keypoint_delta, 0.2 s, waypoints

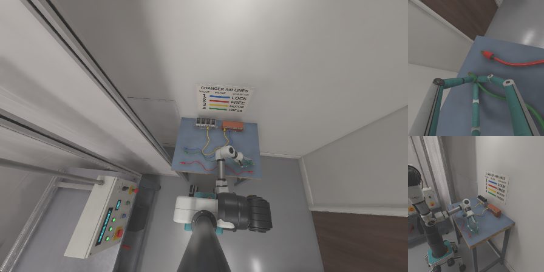R 383 1136 311, 73 67 -12, -66 74 11, 11, tips 0 -14 199, 10 5 200, -10 5 200. Base. Camera 1151, 0 89 45, 100 0 0

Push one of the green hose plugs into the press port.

R500500500493508501507492499t500499500i493498498m507498498 B500500500
